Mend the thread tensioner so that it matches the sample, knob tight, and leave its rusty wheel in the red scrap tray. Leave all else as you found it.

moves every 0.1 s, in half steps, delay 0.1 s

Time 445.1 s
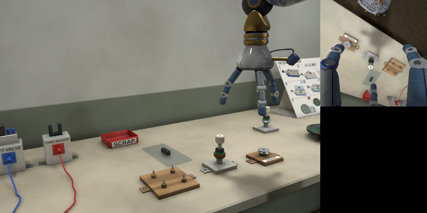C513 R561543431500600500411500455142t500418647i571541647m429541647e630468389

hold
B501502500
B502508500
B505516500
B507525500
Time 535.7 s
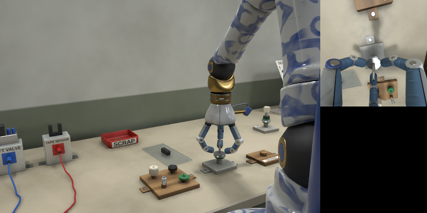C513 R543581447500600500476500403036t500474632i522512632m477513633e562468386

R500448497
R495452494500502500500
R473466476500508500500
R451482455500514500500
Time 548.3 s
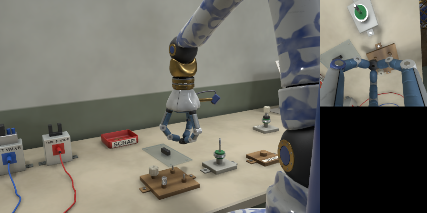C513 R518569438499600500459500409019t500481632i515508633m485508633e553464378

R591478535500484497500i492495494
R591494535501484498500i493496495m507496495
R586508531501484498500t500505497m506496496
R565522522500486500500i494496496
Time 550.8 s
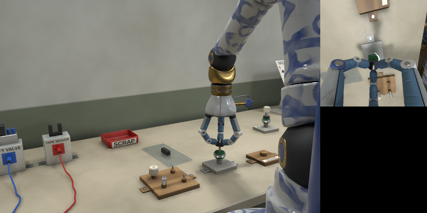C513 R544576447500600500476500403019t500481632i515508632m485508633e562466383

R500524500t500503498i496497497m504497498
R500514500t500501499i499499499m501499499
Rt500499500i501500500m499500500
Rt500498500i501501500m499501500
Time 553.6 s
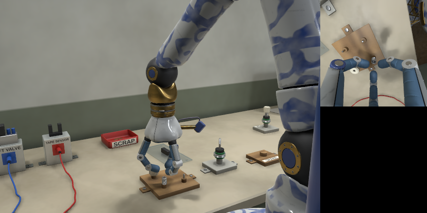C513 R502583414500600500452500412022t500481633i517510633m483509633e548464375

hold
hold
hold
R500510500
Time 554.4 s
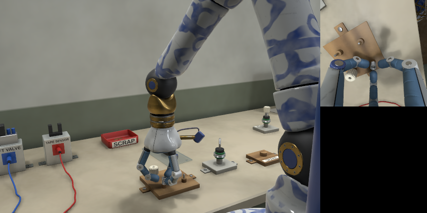C513 R502589414500600500451500413022t500481633i517510633m483509633e545466379

hold
hold
Rt500503500i498499500m503499500
Rt500505500i496498500m505498500
Rt500505500
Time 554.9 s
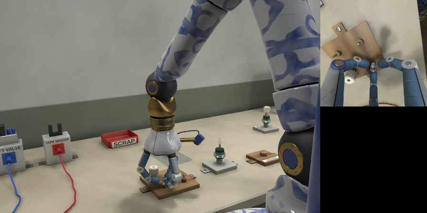C513 R501590414500600500451500413022t500481633i516509633m484509633e545466380

Rt500504500i496498500m504497500
Rt500504500i496497500m504497500
Rt500502500i498499500m501499500
Rt500501498i497498497m503498497
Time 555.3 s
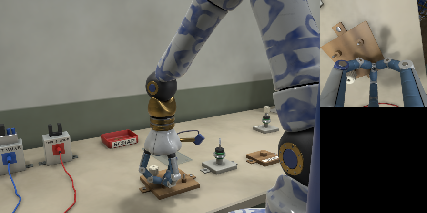C513 R501590414500600500451500413011t500487633i512507633m489506633e545466380

Rt500503497i495497496m506497495
Rt500505496i493496494m508496494
Ri494497496m507496496
Rm506497496
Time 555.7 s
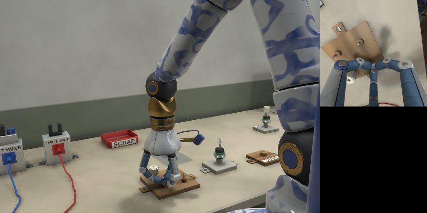C513 R501590414500600500451500413008t500488632i511506631m490506632e545466380

hold
hold
R500482500
R500466500i493496495m507496495
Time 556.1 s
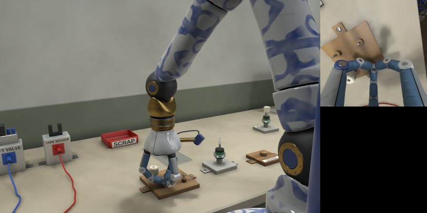C513 R501590414500600500451500413008t500488631i511506631m490506632e545466380

R502452501
R507444505500498500500
R523436519500494500500
R545432534500492500500
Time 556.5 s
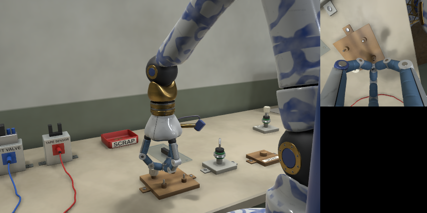C513 R502579415500600500452500412008t500488631i511506631m490505632e548464374

R561440548500490500500
R573454556498486499500
R578468563498486499500
R582480565498486499500
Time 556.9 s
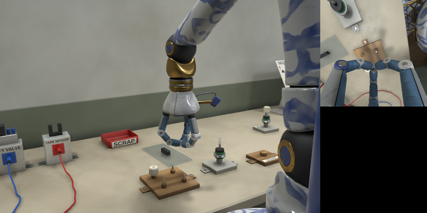C513 R516568425500600500460500408008t500488631i511506631m490505632e553461367

R582488565501486498500
R582496565501486498500
R582504565501486498500
R578514560501486498500
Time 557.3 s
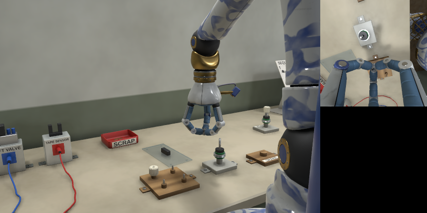C513 R530565437500600500468499405008t500488631i511506631m490505632e557462371

R558524546501490498500
R536526528501494498500
R517518514
hold
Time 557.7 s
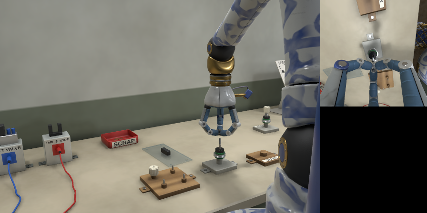C513 R543570447500600499475499403008t500488631i511506631m490505632e561465379

R500500500
hold
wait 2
R500502500
R500504500
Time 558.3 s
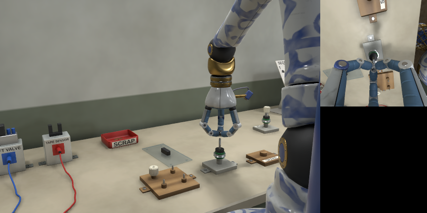C513 R544571447500600500475500403008t500488631i511506631m490505632e561465380

R500506500
R500510500
R500512500
R500512500
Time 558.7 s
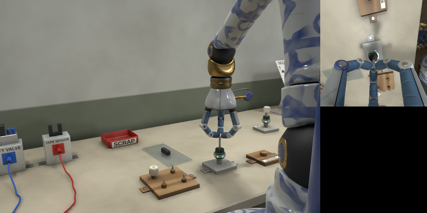C513 R544572447500600500475500403008t500488631i511506631m490505632e561465381

R500510500
hold
R500502500
hold
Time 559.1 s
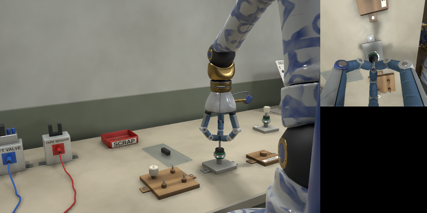C513 R544574447500600500475500403008t500488631i511506631m490505632e561466382

hold
R500512500
R500524500
R500530500
R500526500t500503498i495497497m506498496
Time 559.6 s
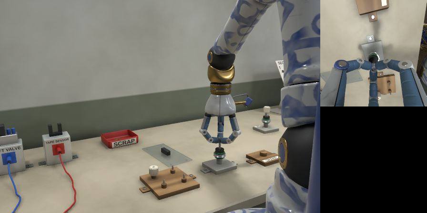C513 R544577447500600500475500403008t500488631i511506631m490505632e561466383

R500516500t500501499i498499499m502499499
Rt500499500i501500500m499500500
Rt500499500i501501500m499500500
Rt500498500i502501500m498501500
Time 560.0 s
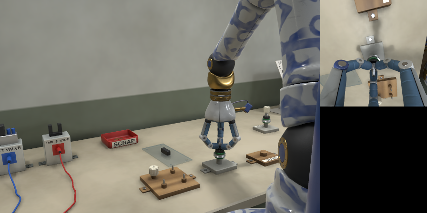C513 R544580447500600500475500403009t500487632i512506632m490506632e561467385

Rt500498500m498501500
Rt500496500i503502500m497502500
Rt500497500m497502500
Rm497502500
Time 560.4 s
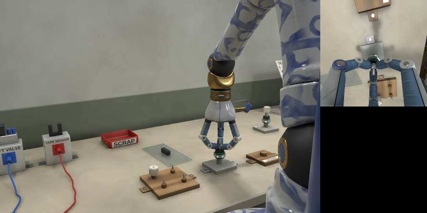C513 R544580447500600500475500403015t500484632i514507632m487507632e561467385

hold
R500496500t500499501i501501501
R500482500
R500466500t500497501i503502501m497502501
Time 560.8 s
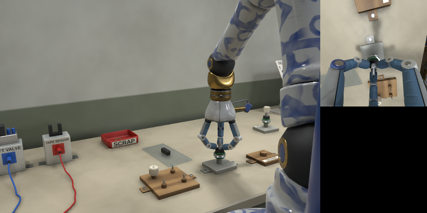C513 R544580447500600500475500403020t500482632i515509632m484509632e561467385

R501454498t500492500i507504500m493504500
R497452498
R477462491499502502500
R452474481499506502500
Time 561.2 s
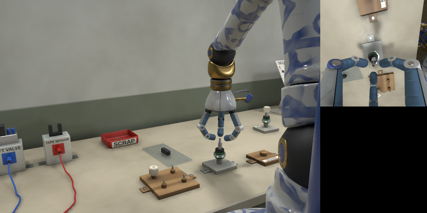C513 R544573447500600500475500403029t500477633i520511633m481511632e561465380

R423488470500510500500
R404500462500514500500
R397512459500516500500
R398518460499516502500
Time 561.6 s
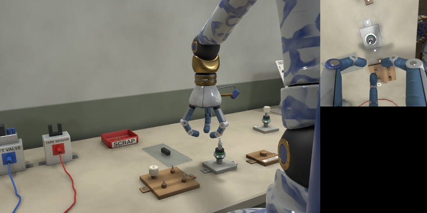C513 R529569441500600500469500405036t500474633i523513633m477513632e557464377

R400522459499516502500
R401528460499516502500
R404538462500514500500
R412544465500514500500
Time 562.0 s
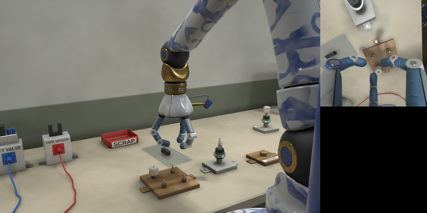C513 R508573433500600500458500409036t500474633i523513633m477513632e550465379

R438546476500510503500
R468542487
R489526495
R497510498
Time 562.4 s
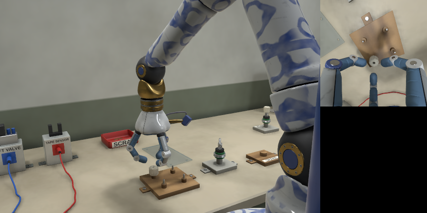C513 R495582428500600500452500412036t500474633i523513633m477513632e543469385

R500500500500500500500
hold
hold
R501512498
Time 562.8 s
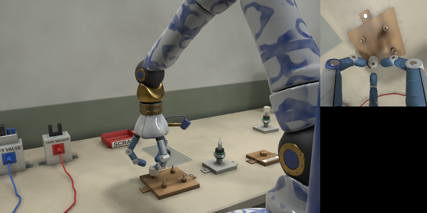C513 R494584428500600500452500413036t500474633i523513633m477513632e542470386

R501522498
R500528500
R502526501
R502516501
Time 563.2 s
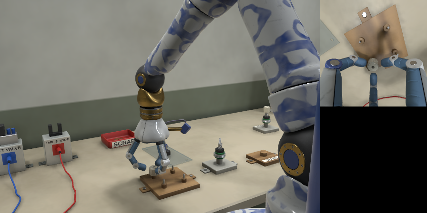C513 R494588427500600500452500412036t500474633i523513633m477513632e541471388

R500506500
hold
Rt500504500i498499500m502499500
Rt500506500i496497500m504498500
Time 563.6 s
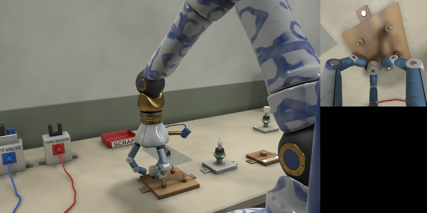C513 R495590427500600500452500413036t500474633i523513633m477513632e541472389

hold
Rt500504500i496498500m504498500
Rt500503500i496498500m504498500
Ri496498500m504498500
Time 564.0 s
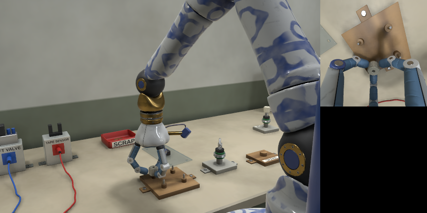C513 R495590427500600500452500412026t500480633i518510633m482510632e541472389

Rt500499500i499500500m501500500
Rt500501498i497498497m503498498
Rt500504497i493496495m506496496
Rt500506496i492495494m508496494
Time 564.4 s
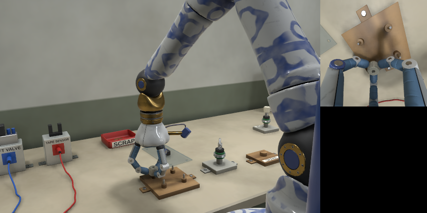C513 R495590427500600500452500412023t500480632i516509632m483509632e541472389

Rt500505497i493496496m507496495
Rt500506497i492496496m508496496
hold
hold
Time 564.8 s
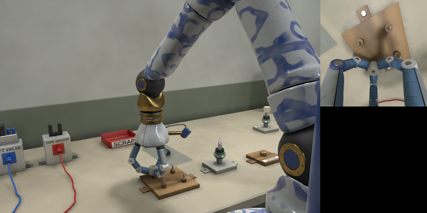C513 R495590427500600500452500412020t500481631i516509631m484509631e541472389

R500482500
R500464500
R502452501
R508446503
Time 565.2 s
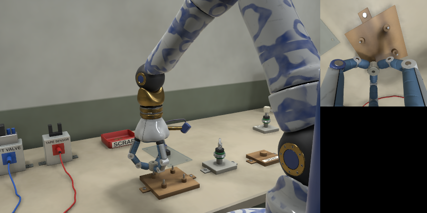C513 R495585427500600500452500413020t500481632i516509632m484509631e542470387

R526436511500496500500
R549430520500492500500
R572440529500488500500
R586454534498486499500
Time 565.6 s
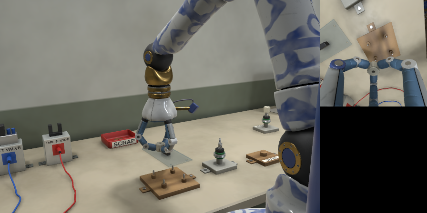C513 R500574430500600500454500411020t500482632i516509632m484509631e547466380

R592468536498486499500
R596478538500486500500
R597488539501486498500
R597496539500486497500
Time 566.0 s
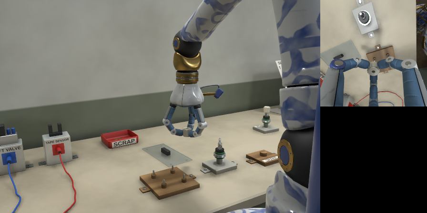C513 R521566438499600500464500407020t500482632i516509632m484509631e554463375

R596506538500486497500
R590514536501486498500
R568522528501490498500i493495495m507495495
R542526517500494500500
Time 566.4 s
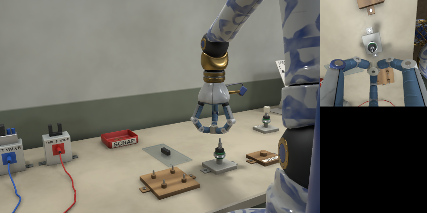C513 R540567446500600500474500403020t500482632i516509632m484509631e559464377

R520518507
hold
R500500500501500498500
hold
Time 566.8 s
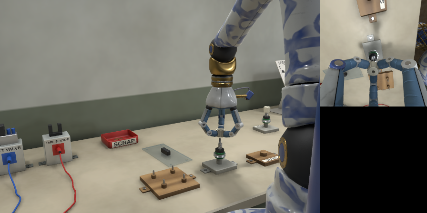C513 R544571447500600500475499403020t500481632i516508631m484509631e561465380

R500500500
hold
R500502500
R500506500
R500508500
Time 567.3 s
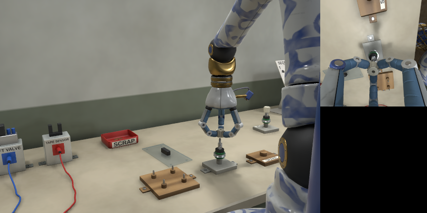C513 R544571447500600500476500403020t500481632i516508631m484509631e561465380

R500510500
R500512500
R500512500
R500512500
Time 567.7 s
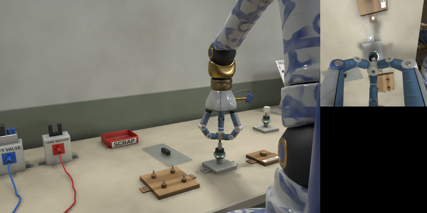C513 R544573447500600500476500403020t500481632i516508631m484509631e561465381

R500510500
R500506500
hold
hold
R501500498500508500500
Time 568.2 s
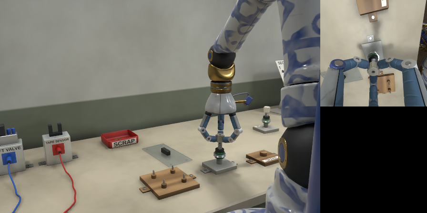C513 R544575447500600500476500403020t500481631i516508631m484509631e561466382

R501500498500520500500
R500500500500546500500
R500500500500572500500
R501500498500596500500
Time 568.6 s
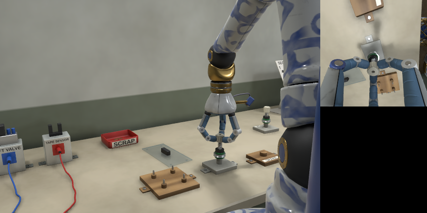C513 R544575447500600500466500406020t500481632i516508631m484509631e560466382

R503500500500610500500
R503502500500616500500
R501502498502618501500
R501500498502618501500t500505498i493496496m507494495
